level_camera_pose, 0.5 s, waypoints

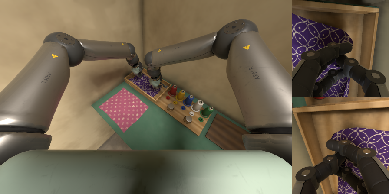R 90 571 496, 20 92 34, -64 39 -67, 0, tips 0 -1 143, 23 -11 142, 0 12 150, -23 -10 141. L -52 572 626, 15 90 41, 67 -39 63, 0, tips 0 2 143, 23 8 142, 0 -12 150, -23 8 142. Base. Head 0 56. Camera 1455, 0 83 56, 100 0 0
R522643374520592534436539433000t500500500i500500500m500500500r500500500 L487643407515590541567461563000t500500500i500500500m500500500r500500500 B500500500 E500500

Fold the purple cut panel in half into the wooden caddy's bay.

R523643374520592534437539433000t500516490m500479491r500499499 L488643407515590541566461563000t500483489i500501500m500521491r500503498
